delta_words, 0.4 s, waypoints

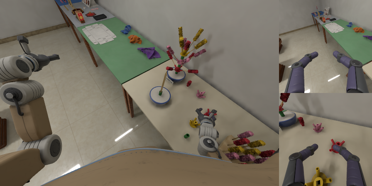R 441 655 297, 48 51 72, 83 2 -56, 41, tips 0 -29 146, 0 29 147. L -440 321 432, -27 44 85, 96 10 26, 41, tips 0 29 146, 0 -28 147. Base. Head -7 55. Camera 754, 0 82 57, 100 0 0

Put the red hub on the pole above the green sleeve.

R right 46 down 6 near 21 tipnear 1 cw 9 open 1t500500500i500499500 L right 0 open 1t500500500i500499500 B500500500
